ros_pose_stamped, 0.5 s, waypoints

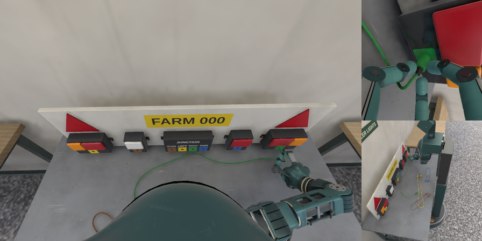R 425 -440 64, 92 -9 -38, 21 -71 67, 19, tips 0 -18 153, 15 9 153, -15 9 153. Base. Camera 103 4 740, 58 3 -81, 5 -100 0
pose: {position: {x: 0.4250, y: -0.4398, z: 0.0636}, orientation: {x: 0.779, y: 0.292, z: 0.498, w: 0.244}}
gripper: {position: 0.0185}
thumb: {thumb_x: 0.0000, thumb_y: -0.0176, thumb_z: 0.1525}
index: {index_x: 0.0151, index_y: 0.0087, index_z: 0.1527}
middle: {middle_x: -0.0153, middle_y: 0.0088, middle_z: 0.1526}
base: {forward: 0.0000, left: 0.0000, turn_left: 0.000}

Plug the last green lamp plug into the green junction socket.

pose: {position: {x: 0.4090, y: -0.4409, z: 0.0804}, orientation: {x: 0.779, y: 0.292, z: 0.498, w: 0.244}}
gripper: {position: 0.0131}
thumb: {thumb_x: 0.0000, thumb_y: -0.0156, thumb_z: 0.1525}
index: {index_x: 0.0140, index_y: 0.0077, index_z: 0.1528}
middle: {middle_x: -0.0142, middle_y: 0.0078, middle_z: 0.1526}
